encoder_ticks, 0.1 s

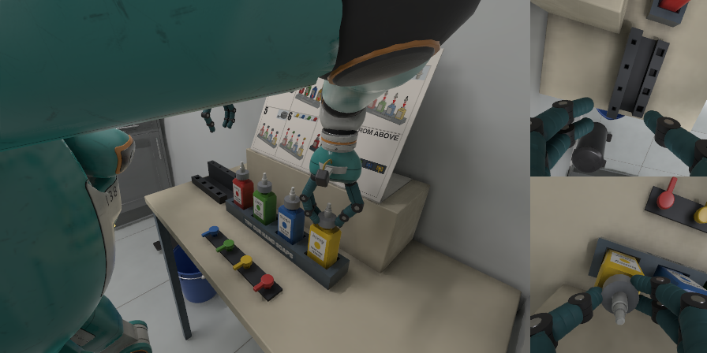R joints 103 57 -99 90 -75 72 106, 509 -200 139, -1 0 -100, -55 83 0, 26, tips 0 -23 145, 12 19 146, -12 21 146. L joints 91 76 -73 101 -79 89 -110, 464 289 220, 0 -1 -100, -91 -42 0, 50, tips 0 34 145, 12 -33 146, -12 -33 147. Torso joints 480. Base. Camera 205 -490 427, 43 78 -44, 87 -48 0
3221,2701,927,3071,1191,2862,3255,26,0,-23,145,12,19,146,-12,21,146,3088,2912,1220,3200,1146,3064,800,50,0,34,145,12,-33,146,-12,-33,147,480,0,0,2048

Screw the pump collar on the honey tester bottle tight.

3225,2701,920,3071,1193,2861,3358,10,0,1,135,12,1,139,-12,1,139,3089,2913,1220,3200,1146,3064,800,51,0,35,145,12,-33,146,-12,-34,147,480,0,0,2048
